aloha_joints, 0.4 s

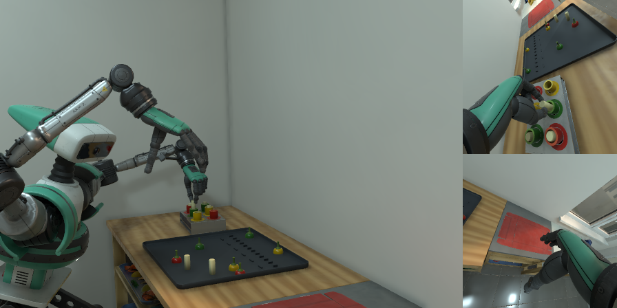R joints 22 119 34 92 114 -88 17, 458 -382 392, 0 0 -100, 100 0 0, 96, tips 15 -12 123, 21 106 124, 4 106 125, -13 107 122, -28 104 102. L joints 105 90 -75 69 121 -92 -72, 452 566 112, 0 0 -100, -58 82 0, 5, tips 15 -32 124, 16 -61 126, 6 -44 69, -10 -41 61, -21 -40 55. Torso joints 130. Base. Camera 551 -1578 579, 3 99 -13, 100 -3 -3
[1.827, 1.579, -1.311, 1.209, 2.114, -1.602, -1.253, 0.06, 0.015, -0.032, 0.124, 0.016, -0.061, 0.126, 0.006, -0.044, 0.069, -0.010, -0.041, 0.061, -0.021, -0.040, 0.055, 0.385, 2.077, 0.593, 1.601, 1.997, -1.544, 0.302, 1.00, 0.015, -0.012, 0.123, 0.021, 0.106, 0.124, 0.004, 0.106, 0.125, -0.013, 0.107, 0.122, -0.028, 0.104, 0.102, 0.130, 0.000, 0.000, 0.000]

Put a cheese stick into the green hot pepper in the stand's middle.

[1.786, 1.592, -1.338, 1.224, 2.141, -1.548, -1.285, 0.06, 0.015, -0.031, 0.124, 0.016, -0.062, 0.126, 0.006, -0.043, 0.069, -0.010, -0.041, 0.061, -0.021, -0.040, 0.056, 0.385, 2.076, 0.593, 1.601, 1.997, -1.544, 0.302, 1.00, 0.015, -0.012, 0.123, 0.021, 0.106, 0.124, 0.004, 0.106, 0.125, -0.013, 0.107, 0.122, -0.028, 0.104, 0.102, 0.130, 0.000, 0.000, 0.000]
